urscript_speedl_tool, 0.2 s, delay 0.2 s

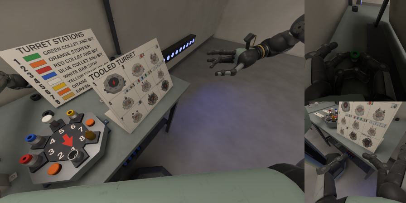R 293 263 412, -89 44 -7, -9 -2 100, 36, tips 0 -28 145, 23 102 129, 0 26 146, -23 103 129. L -558 435 567, 52 46 72, 81 0 -59, 18, tips 0 18 144, 23 -51 147, 0 -18 144, -23 22 97. Base. Head -5 50. Camera 465, 0 77 64, 100 0 0

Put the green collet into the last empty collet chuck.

speedl(in_tool([0.000, -0.001, -0.001, 0.00, 0.00, 0.00]), a=5) # right
rq_move(183) # right
set_thumb([0.000, 0.000, 0.000]) # right
set_index([0.000, 0.000, 0.000]) # right
set_middle([0.000, 0.000, 0.000]) # right
set_ring([0.000, 0.000, 0.000]) # right
speedl(in_tool([-0.008, 0.025, -0.159, -0.18, 0.17, 0.15]), a=5) # left
rq_move(249) # left
set_thumb([0.000, 0.000, 0.000]) # left
set_index([0.000, 0.000, 0.000]) # left
set_middle([0.000, 0.000, 0.000]) # left
set_ring([0.000, 0.000, 0.000]) # left
set_base([0.000, 0.000, 0.00])
set_head([0.00, 0.00])
